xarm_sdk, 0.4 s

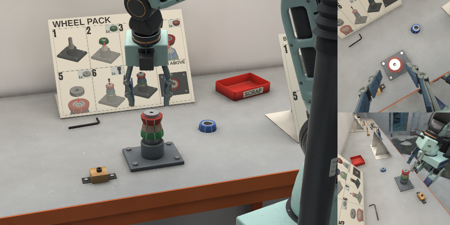R 481 163 184, 30 -16 -94, -47 -88 0, 72. Camera -646 710 734, 80 -43 -43, -47 -88 -1
arm.set_servo_cartesian([480.8, 162.7, 183.7, -179.9, -19.8, -28.1])
arm.set_gripper_position(441)

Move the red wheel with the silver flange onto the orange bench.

arm.set_servo_cartesian([480.5, 161.0, 180.7, -179.8, -20.4, -30.3])
